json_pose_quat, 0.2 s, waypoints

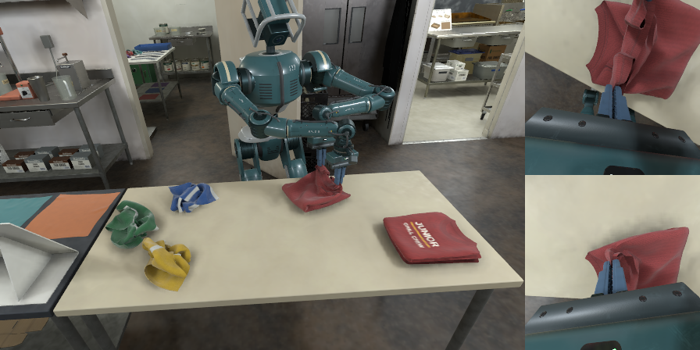R 500 90 893, 1 -5 -100, 7 -100 5, 4. L 355 93 894, 18 -5 -98, 5 -100 6, 4. Base. Camera 1307 -459 1524, -81 25 -53, 32 95 -5
{"right": {"position": [0.500, 0.090, 0.893], "rotation": [0.023, 0.999, 0.035, 0.007], "gripper": 0.004}, "left": {"position": [0.355, 0.093, 0.894], "rotation": [0.029, 0.995, 0.029, 0.087], "gripper": 0.004}, "base": [0.000, 0.000, 0.000]}

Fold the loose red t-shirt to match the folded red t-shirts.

{"right": {"position": [0.500, 0.099, 0.872], "rotation": [0.026, 0.999, 0.032, 0.006], "gripper": 0.000}, "left": {"position": [0.353, 0.102, 0.873], "rotation": [0.039, 0.995, 0.025, 0.087], "gripper": 0.000}}
